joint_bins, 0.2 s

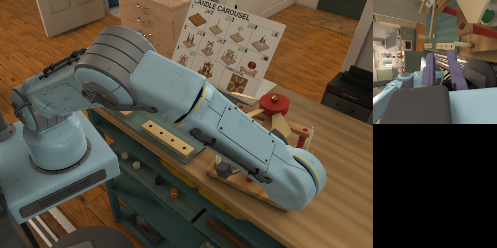R joints 81 51 27 82 -2 115 -111, 391 -383 239, 41 84 -34, 35 -49 -80, 19. Torso joints 586. Base. Camera -30 -710 710, 45 61 -65, 81 -59 1

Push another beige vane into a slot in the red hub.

122 98 115 170 145 90 129 67 129 128 128 128
